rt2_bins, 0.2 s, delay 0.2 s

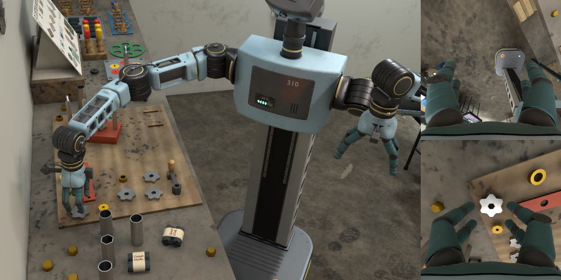R 578 -443 69, 0 0 -100, -91 -41 0, 53, tips 18 -35 131, 19 34 131, -19 34 131, -19 -35 131. L 377 294 364, 0 0 -100, 0 -100 0, 112, tips 19 66 131, 19 -66 131, -19 -66 131, -19 66 131. Base. Camera 1368 266 1051, -75 -29 -59, -40 91 6

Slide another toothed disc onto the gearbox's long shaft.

0 127 128 115 128 128 129 138 128 130 128 128 126 128 128 126 128 128 130 128 128 128 128 128 128 128 0 128 128 128 128 128 128 128 128 128 128 128 128 128 128 128
